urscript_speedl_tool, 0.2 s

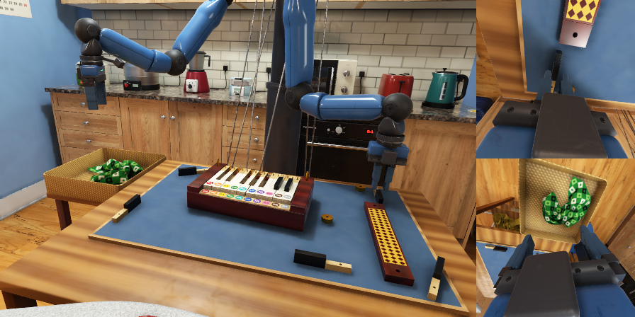R -465 173 1002, 0 100 0, -15 0 99, 94. L 420 345 782, 0 100 0, -96 0 29, 19. Base. Camera 401, 1 33 94, 100 -3 0

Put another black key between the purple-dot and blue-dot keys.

speedl(in_tool([0.000, 0.000, 0.000, 0.00, 0.00, 0.00]), a=5) # right
rq_move(0) # right
speedl(in_tool([0.000, -0.002, 0.037, 0.00, 0.00, 0.00]), a=5) # left
rq_move(203) # left
set_base([0.000, 0.000, 0.00])
